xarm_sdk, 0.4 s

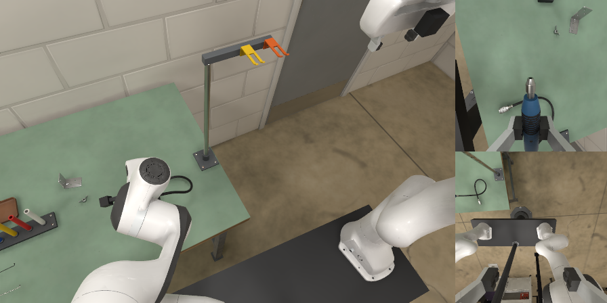R 320 -204 720, 0 0 -100, 0 -100 0, 80. L 413 369 215, 25 25 -94, 97 -8 23, 18. Camera 16 313 1070, 45 -27 -85, -40 -91 7
right.set_servo_cartesian([320.0, -204.1, 720.3, -179.8, -0.1, 0.0])
right.set_gripper_position(850)
left.set_servo_cartesian([413.3, 368.6, 214.9, 165.9, -15.3, 88.9])
left.set_gripper_position(191)

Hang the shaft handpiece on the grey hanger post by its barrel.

right.set_servo_cartesian([320.1, -203.5, 719.9, -180.0, 0.0, 0.0])
left.set_servo_cartesian([405.4, 343.1, 306.9, 158.6, -26.9, 80.9])
left.set_gripper_position(0)
